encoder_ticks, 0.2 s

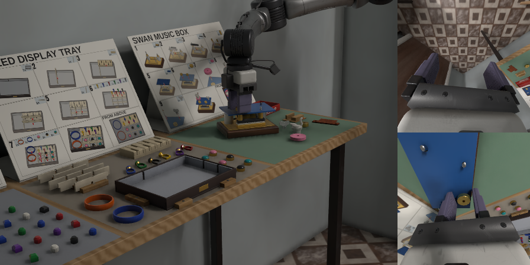R joints 47 73 -51 70 80 -83 -130, 465 -656 84, 0 0 -100, 84 55 0, 35. L joints 88 10 -82 91 88 -97 81, 497 -48 232, 0 0 -100, 0 -100 0, 94. Torso joints 368. Base. Camera 1998 -544 479, -95 -14 -29, -14 99 -3
2578,2882,1470,2842,2964,1099,567,35,3047,2157,1110,3080,3048,942,2967,94,368,0,0,2048

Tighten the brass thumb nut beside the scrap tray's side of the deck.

2588,2884,1451,2841,2970,1105,379,0,3045,2158,1109,3080,3047,943,2967,94,370,0,0,2048
